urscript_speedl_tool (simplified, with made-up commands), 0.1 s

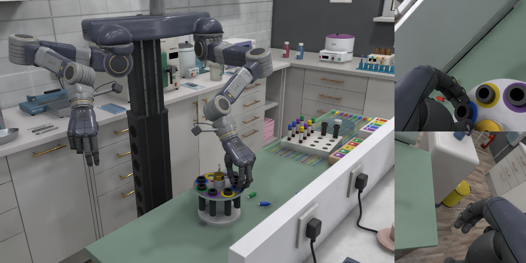R -301 431 894, 0 100 0, 23 0 -97, 45, tips 15 17 124, 24 77 125, 7 77 126, -10 40 66, -21 39 60. L 108 553 938, 0 100 0, -59 0 81, 21, tips 14 -28 124, 24 -62 125, 7 -65 125, -10 -43 56, -22 -42 51. Base. Camera 677, -1 38 93, 100 2 0

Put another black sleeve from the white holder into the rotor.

right: speedl(in_tool([0.000, 0.000, 0.000, 0.00, 0.00, 0.00]), a=5)
right: rq_move(134)
right: set_thumb([0.000, 0.000, 0.000])
right: set_index([0.000, 0.000, 0.000])
right: set_middle([0.000, 0.000, 0.000])
right: set_ring([0.000, 0.000, 0.000])
right: set_little([0.000, 0.000, 0.000])
left: speedl(in_tool([0.000, 0.000, 0.000, 0.00, 0.00, 0.00]), a=5)
left: rq_move(192)
left: set_thumb([0.000, 0.013, 0.001])
left: set_index([0.003, -0.013, 0.002])
left: set_middle([0.001, -0.014, 0.000])
left: set_ring([0.000, 0.000, 0.000])
left: set_little([0.000, 0.000, 0.000])
set_base([0.000, 0.000, 0.00])
